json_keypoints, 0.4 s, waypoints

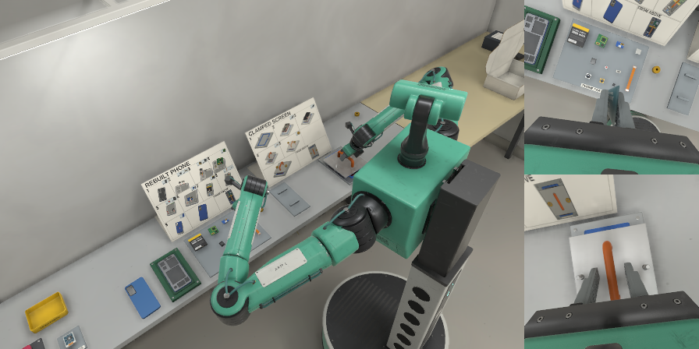R 475 -296 65, 45 -7 -89, -17 -99 0, 40. L 485 330 236, 41 0 -91, -1 -100 0, 11. Base. Camera -288 865 1357, 54 -45 -71, -71 -70 -9
{"right": {"points": [421.7, -287.3, 171.8, 480.4, -266.6, 64.8, 470.3, -326.0, 64.8]}, "left": {"points": [435.6, 330.0, 345.1, 484.8, 314.3, 235.6, 485.1, 345.7, 235.8]}, "base": [0.0, 0.0, 0.000]}

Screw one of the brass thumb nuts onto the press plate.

{"right": {"points": [422.9, -286.5, 186.9, 481.5, -265.6, 80.0, 471.4, -325.1, 79.8]}, "left": {"points": [435.9, 330.0, 345.1, 485.1, 315.2, 235.6, 485.4, 345.0, 235.8]}, "base": [0.0, -0.1, 0.000]}
